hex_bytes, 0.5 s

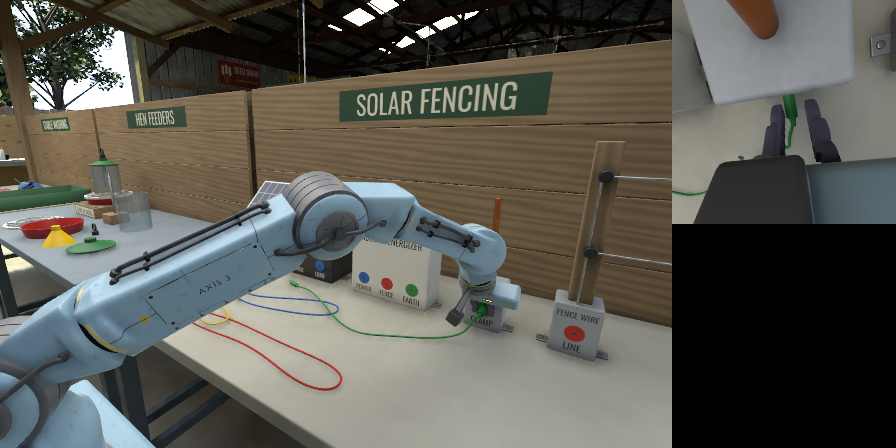R 313 363 666, 29 85 43, 83 0 -56, 21. Base. Camera 427, 0 25 97, 100 0 0

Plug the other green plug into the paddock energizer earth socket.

7BB5C64A49877CA571B39800800800
